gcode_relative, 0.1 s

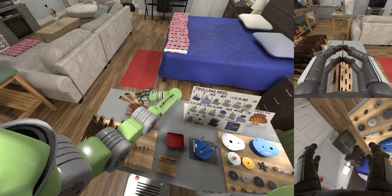R 180 -760 276, 11 -63 -77, 63 64 -44, 126, tips 18 -74 147, 18 74 147, -18 74 147, -18 -74 147. L 581 176 192, 1 94 -33, 100 -1 0, 0, tips 19 7 146, 18 -8 146, -18 -8 146, -18 7 146. Base. Head 12 52. Camera 106 12 817, 60 13 -79, 21 -98 0

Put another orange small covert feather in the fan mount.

T2 G91 G1 X0.0 Y-3.7 Z0.1
T2 M100 (thumb) 0.0 2.2 -0.2
T2 M100 (index) 0.0 -1.2 0.0
T2 M100 (middle) 0.0 -2.1 -0.7
T2 M100 (ring) 0.0 2.1 -0.1
